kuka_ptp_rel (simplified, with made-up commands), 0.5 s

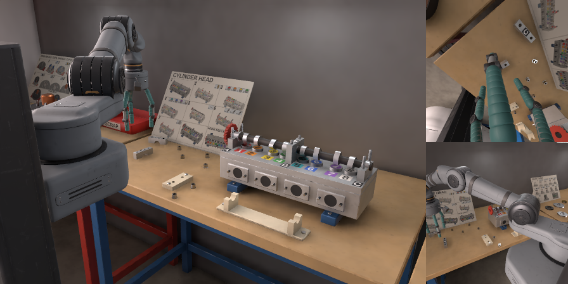R joints -27 -12 66 45 -23 83 -83, 586 394 941, -2 0 -100, 99 14 -2, 92. Torso joints 822. Base. Camera -317 -642 1359, 75 56 -34, 60 -80 0

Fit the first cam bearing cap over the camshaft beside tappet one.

PTP_REL {A1 1.00, A2 -1.47, A3 6.74, A4 -0.74, A5 2.66, A6 -7.56, A7 -13.27}
GRIP(106.5)
